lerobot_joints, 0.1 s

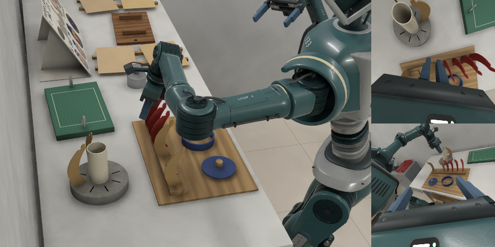R joints 19 35 22 129 -67 97 -14, 330 -193 347, 14 93 -34, 96 -21 -19, 110. L joints 93 60 -92 110 -105 84 70, 492 294 204, 29 10 -95, 33 -94 0, 14. Torso joints 465. Base. Camera -306 1463 1161, 40 -71 -57, -86 -51 3
{"right_j1.pos": 19.0, "right_j2.pos": 34.6, "right_j3.pos": 21.6, "right_j4.pos": 129.2, "right_j5.pos": -66.7, "right_j6.pos": 96.7, "right_j7.pos": -14.4, "right_grip.pos": 100, "left_j1.pos": 93.3, "left_j2.pos": 60.0, "left_j3.pos": -91.9, "left_j4.pos": 109.6, "left_j5.pos": -104.9, "left_j6.pos": 84.2, "left_j7.pos": 69.5, "left_grip.pos": 12, "t1.pos": 465.4, "forward.pos": 0.0, "left.pos": 0.0, "turn_left.pos": 0.0}

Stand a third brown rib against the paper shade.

{"right_j1.pos": 18.9, "right_j2.pos": 34.5, "right_j3.pos": 21.6, "right_j4.pos": 129.2, "right_j5.pos": -66.8, "right_j6.pos": 96.8, "right_j7.pos": -14.5, "right_grip.pos": 100, "left_j1.pos": 92.7, "left_j2.pos": 54.1, "left_j3.pos": -92.2, "left_j4.pos": 113.7, "left_j5.pos": -103.7, "left_j6.pos": 91.1, "left_j7.pos": 94.8, "left_grip.pos": 12, "t1.pos": 466.1, "forward.pos": 0.0, "left.pos": 0.1, "turn_left.pos": 0.0}
